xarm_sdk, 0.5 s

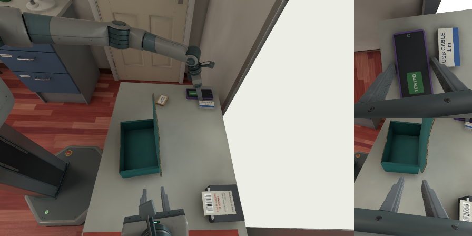R 641 -207 193, -10 61 -79, 99 11 -3, 40. L 865 366 18, 31 2 -95, 4 -100 0, 84. Base. Camera 667 -285 713, 7 55 -83, 100 -2 8
right.set_servo_cartesian([640.8, -207.0, 192.7, -177.5, -38.2, 94.8])
right.set_gripper_position(267)
left.set_servo_cartesian([865.5, 365.6, 18.0, -179.7, -18.1, 2.0])
left.set_gripper_position(560)
base.move(0.0, 0.0, 0.0)

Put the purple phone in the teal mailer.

right.set_servo_cartesian([641.0, -207.0, 192.6, -177.4, -38.2, 94.8])
left.set_servo_cartesian([865.4, 365.2, 17.0, -180.0, -18.5, 2.1])
left.set_gripper_position(469)
base.move(0.0, 0.1, 0.0)
